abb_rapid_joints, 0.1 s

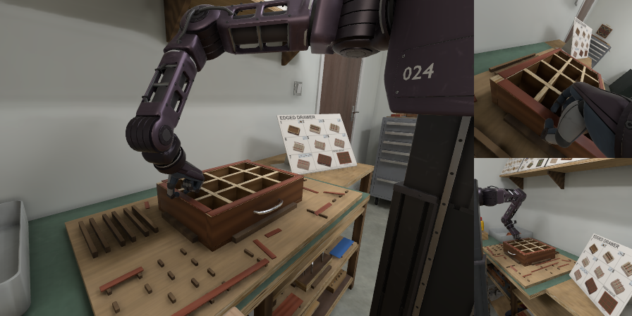R joints 99 45 -147 96 94 -78 -154, 371 -364 99, 11 -23 -97, -91 -42 0, 8, tips 14 22 91, 15 49 92, 5 38 53, -9 36 47, -18 35 43. Torso joints 731. Base. Camera 449 142 322, -39 -89 -25, -92 40 0
MoveAbsJ [98.6,44.9,-147.3,95.8,94.4,-77.9,-154.4], vmax, fine, tool0;
g_MoveTo 8.4;
Set_thumb [14.5,22.4,91.1];
Set_index [15.2,48.7,92.2];
Set_middle [5.4,38.1,52.9];
Set_ring [-8.6,35.7,46.9];
Set_little [-18.1,35.2,42.9];
Set_torso [730.9];
Set_base [0.0,0.0,0.0];

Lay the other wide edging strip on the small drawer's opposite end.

MoveAbsJ [98.9,45.0,-147.3,96.0,94.4,-78.1,-154.4], vmax, fine, tool0;
g_MoveTo 13.4;
Set_thumb [14.0,17.9,91.1];
Set_index [14.7,53.2,92.2];
Set_middle [5.4,38.2,52.9];
Set_ring [-8.9,35.1,47.4];
Set_little [-17.8,35.2,42.9];
Set_base [0.1,0.0,0.0];
